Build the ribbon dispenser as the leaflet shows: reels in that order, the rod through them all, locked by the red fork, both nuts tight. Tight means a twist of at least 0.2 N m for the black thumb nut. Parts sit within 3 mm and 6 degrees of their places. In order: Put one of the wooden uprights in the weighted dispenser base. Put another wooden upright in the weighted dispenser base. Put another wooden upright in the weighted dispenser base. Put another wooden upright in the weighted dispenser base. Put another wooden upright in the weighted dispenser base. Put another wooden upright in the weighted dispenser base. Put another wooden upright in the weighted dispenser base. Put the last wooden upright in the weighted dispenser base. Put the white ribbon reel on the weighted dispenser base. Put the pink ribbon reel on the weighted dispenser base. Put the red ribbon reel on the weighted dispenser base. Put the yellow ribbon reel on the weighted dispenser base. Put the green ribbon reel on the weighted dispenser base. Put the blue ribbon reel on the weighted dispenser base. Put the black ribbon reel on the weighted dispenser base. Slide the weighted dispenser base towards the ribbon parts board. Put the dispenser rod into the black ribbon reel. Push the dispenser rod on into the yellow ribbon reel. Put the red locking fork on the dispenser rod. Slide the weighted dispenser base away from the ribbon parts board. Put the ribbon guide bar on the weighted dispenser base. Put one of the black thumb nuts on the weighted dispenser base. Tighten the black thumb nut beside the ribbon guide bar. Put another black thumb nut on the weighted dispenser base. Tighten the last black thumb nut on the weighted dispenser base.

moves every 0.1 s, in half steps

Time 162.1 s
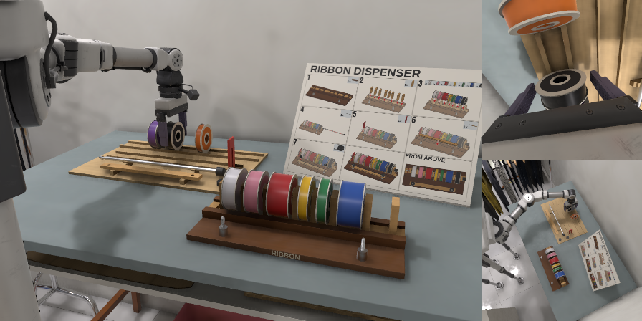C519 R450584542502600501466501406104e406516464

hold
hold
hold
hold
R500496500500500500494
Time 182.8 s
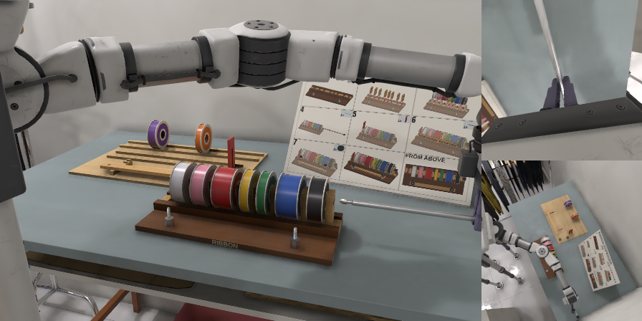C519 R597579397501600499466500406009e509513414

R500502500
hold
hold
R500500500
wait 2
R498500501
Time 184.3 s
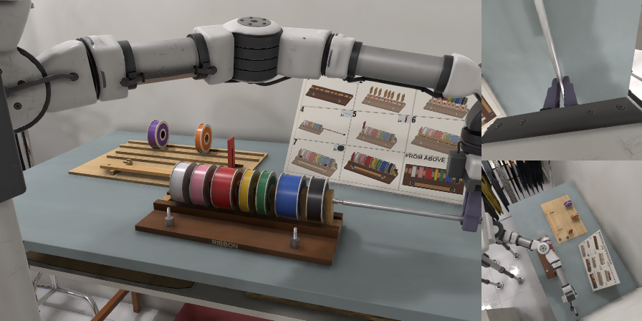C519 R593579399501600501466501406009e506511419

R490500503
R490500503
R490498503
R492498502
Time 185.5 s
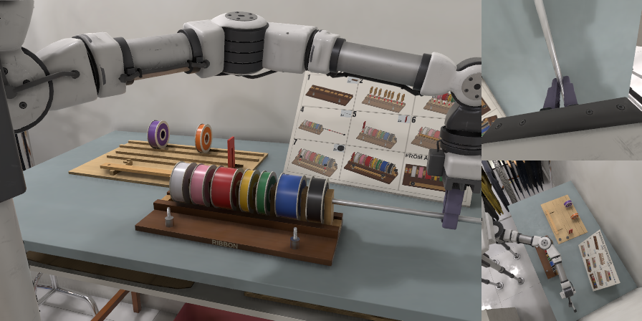C519 R586579401501600501466501406009e501509427

R452498517
R447500520
R443500522
R440498521
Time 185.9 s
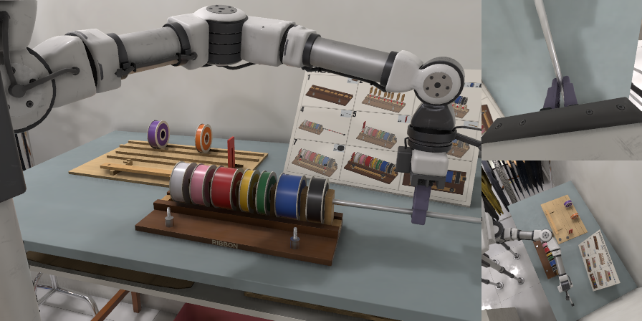C519 R574579406501600501466502406009e493506437

R440498521
R440500521
R440500521498500501500
R440498521
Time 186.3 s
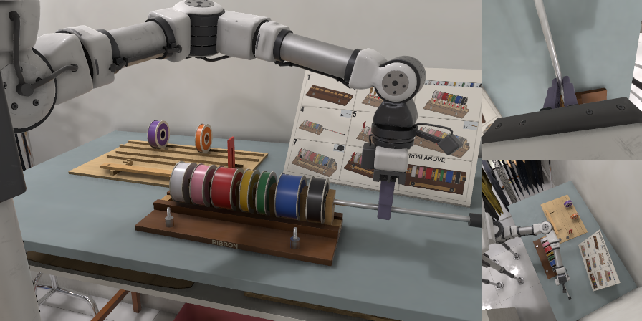C519 R563579410501600501466501406009e483503446

R441498523
R441500523
R447500520
R460498514
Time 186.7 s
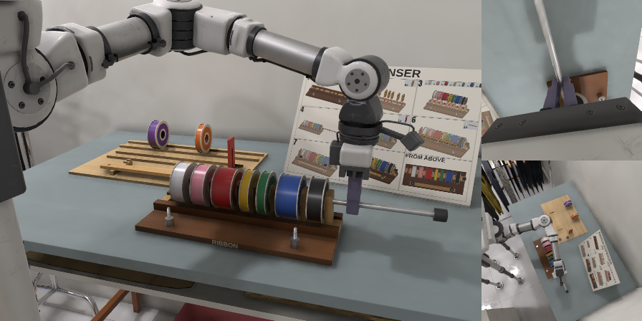C519 R549579415501600501466501406009e472501453

R473498509
R484500505
R492500502
R497500502
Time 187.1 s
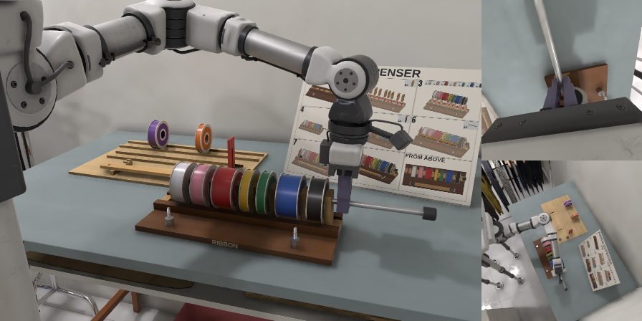C519 R546579415501600501466501406009e469500454

hold
hold
hold
hold
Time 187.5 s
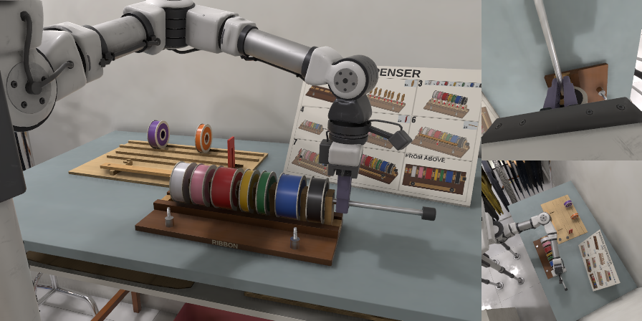C519 R546580416501600501466501406009e468500454

hold
hold
hold
R498498501500500500525
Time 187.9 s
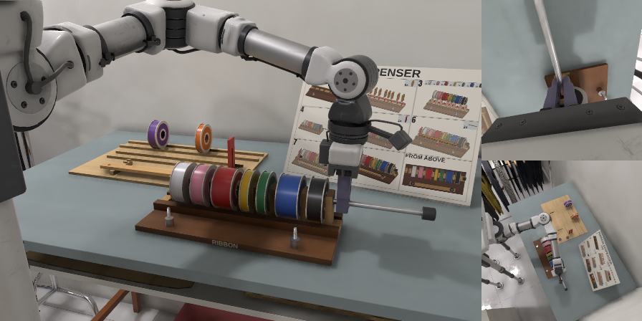C519 R546580416501600501466501406009e468500454

R498500501
R500500500
hold
hold
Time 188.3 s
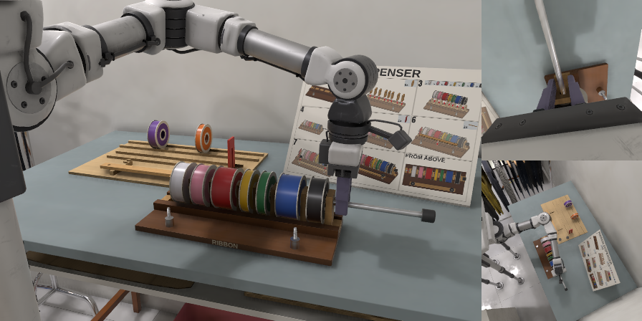C519 R546579416501600501466501406024e468500455

hold
hold
R510500497
R527500491
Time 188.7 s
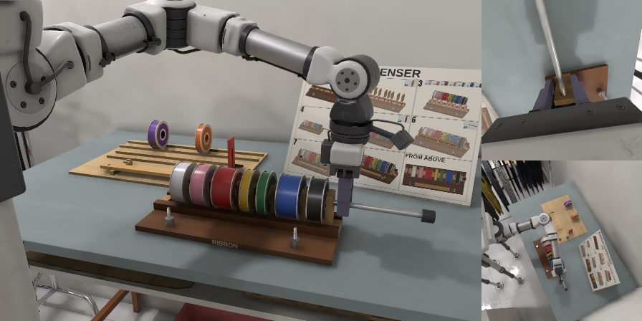C519 R548579415501600501466501406034e469500454

R552502481
R576504472
R593504464
R601502462499500498500
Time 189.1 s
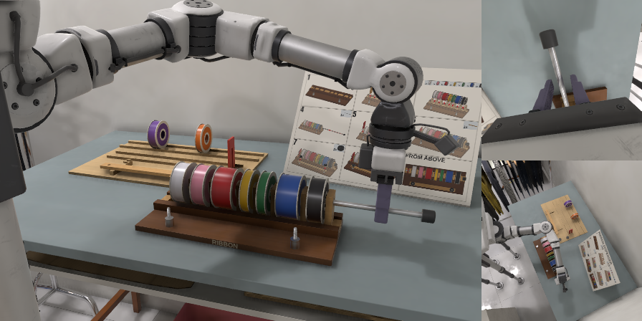C519 R562580410501600500466501406034e482503446

R599502463
R595502465
R579502472500502500500
R556502481
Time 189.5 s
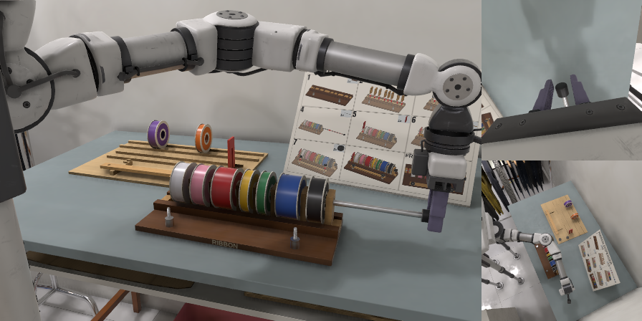C519 R583580402500600499466500406034e497508432

R531500489
R511500496
hold
R500500500499500498475
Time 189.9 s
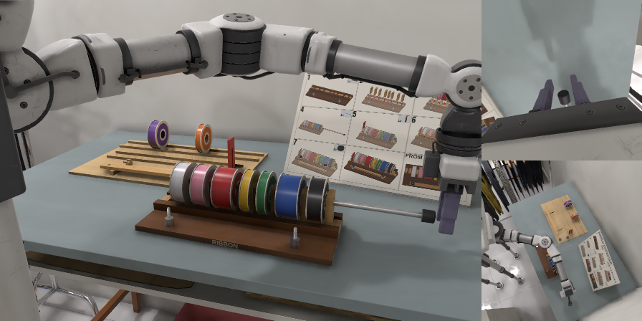C519 R585580401501600499465500406034e500510428

hold
hold
hold
hold
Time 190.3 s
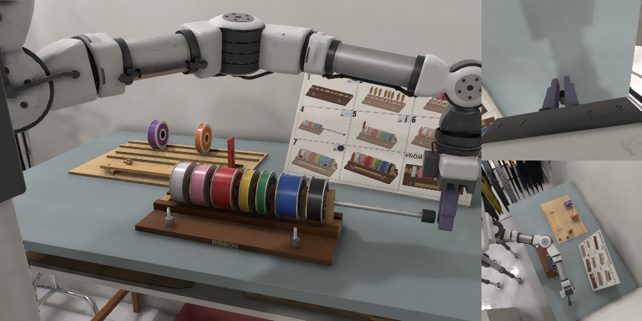C519 R585580401501600499465499406011e500510429

hold
hold
R497500502
R489500504
R476500510
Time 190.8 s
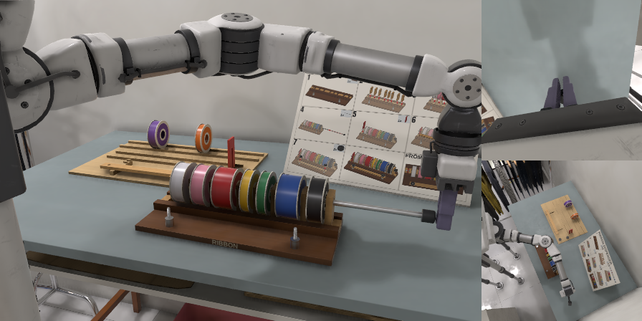C519 R584580402501600499465500406007e499509430

R462500515
R451500519
R445500521
R440500521
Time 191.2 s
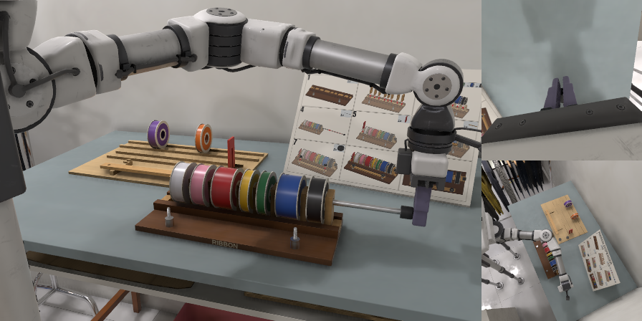C519 R575580405502600499465500406007e492507438

R440498521
R441498523
R441500523
R440500521
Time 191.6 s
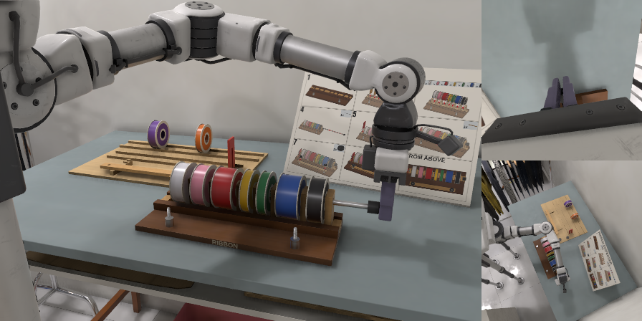C519 R562580410502600499465500406007e481504447

R442500520
R453500518
R464500514
R475500508e480488509
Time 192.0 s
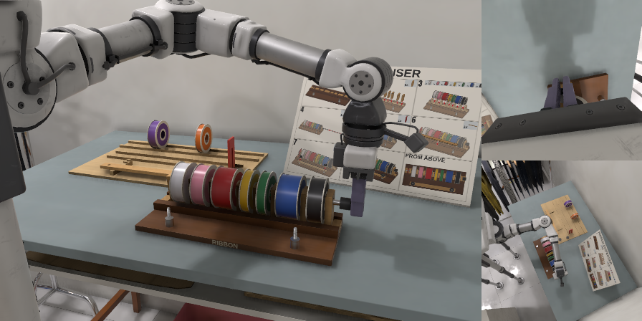C519 R552580414502600499465500406007e472502453

R482500506
R489500504
hold
hold
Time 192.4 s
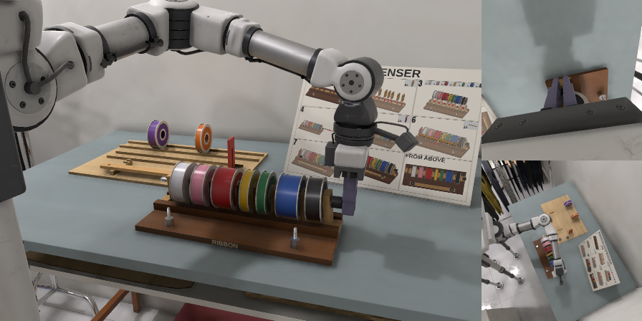C519 R549580415501600499465500406007e470500453

hold
R508498498
R516492495
R513468495
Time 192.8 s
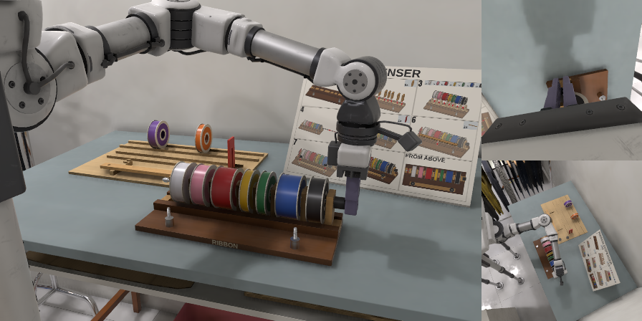C519 R550580414501600499465500406007e472500453

R503442501
R492420514
R482414529500498500540
R465436555500498500540
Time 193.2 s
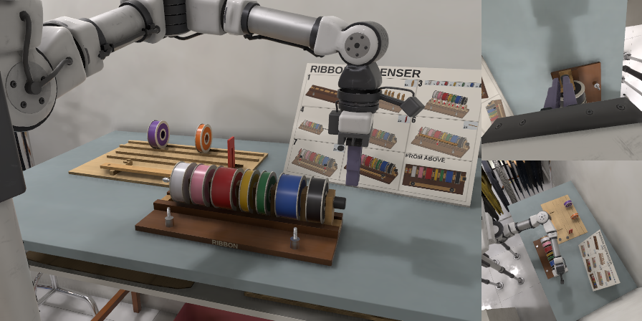C519 R549564417502600500466500406007e467493453

R448468577500500500540
R440490588500500500540
R440498591
R440500591
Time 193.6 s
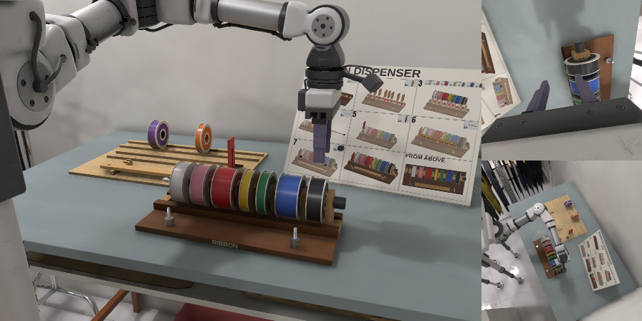C519 R537560435502600500466501406054e451490459

R440502591
R439502589
R439500589
R440500591
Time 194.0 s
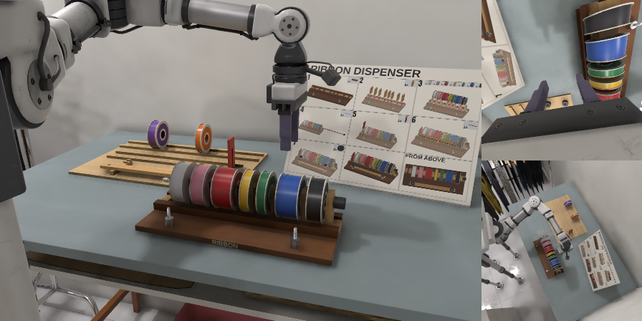C519 R524560454502600500466501406054e435491462

R440500591
R439500589
R439500589
R440500591
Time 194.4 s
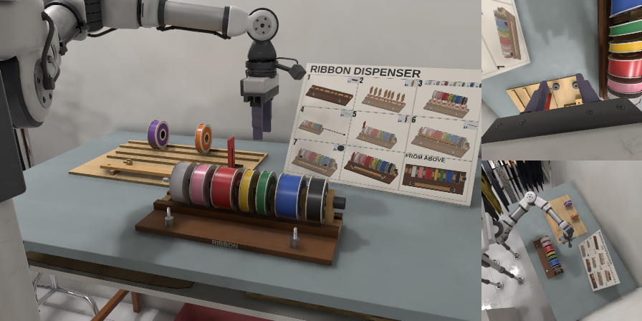C519 R511560473502600500466501406054e421493463

R440502591
R439502589501500502500
R442502587
R451512575
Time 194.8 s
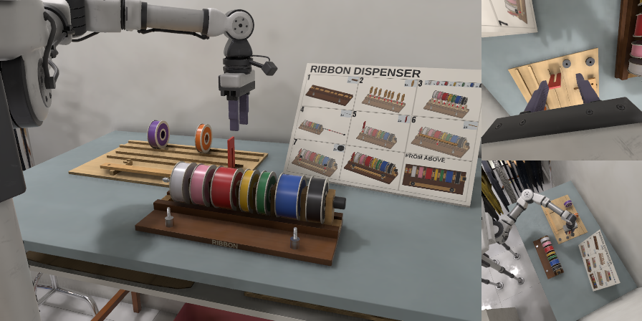C519 R498560493502600500466501406054e413495463

R462522557
R479528531
R494526510
R500520500
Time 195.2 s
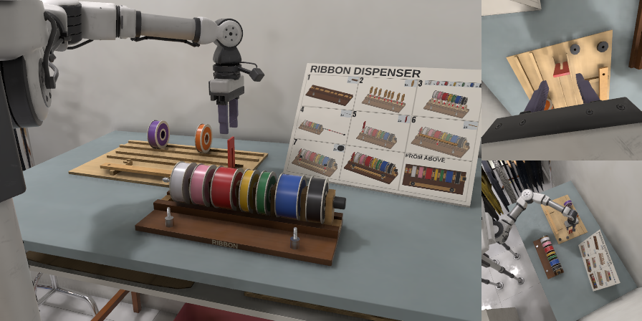C519 R493565501502600501466501406054e411499463

R499512498
R500506500
hold
R502502499
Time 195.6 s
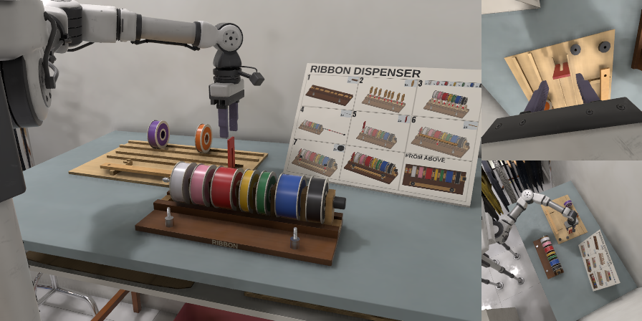C519 R493567501501600501466501406054e411500463

hold
hold
hold
R500512500
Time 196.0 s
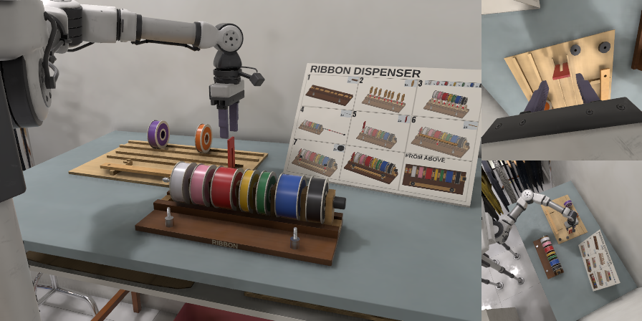C519 R493567500501600501466501406054e411500463

R502526499
R502538499497502499500
R501542497
R499540498
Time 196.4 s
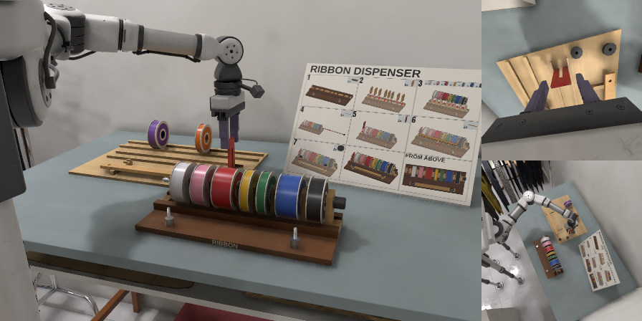C519 R493576500502600500465500406054e412503464

R500530500
R500516500
hold
hold
R500500500500500500475
